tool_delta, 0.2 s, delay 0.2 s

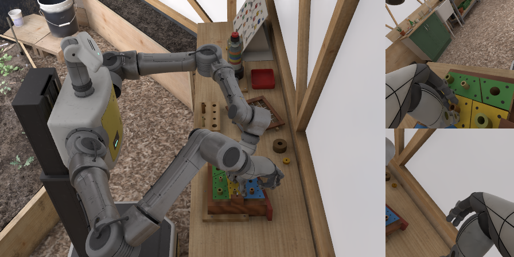R 114 926 731, 0 100 0, 95 0 32, 66, tips 12 10 134, 25 92 135, 7 92 135, -11 43 71. L 73 1168 975, -1 100 -3, 59 3 81, 9, tips 16 -35 135, 26 -63 136, 7 -59 136, -11 -45 65. Base. Camera 1268, -5 69 73, 100 7 0

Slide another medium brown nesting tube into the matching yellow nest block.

R500500500500500500501t500500500m500500500r500500500 L502501478500500499506t499504499i500496500m500496499r500500500 B500500500
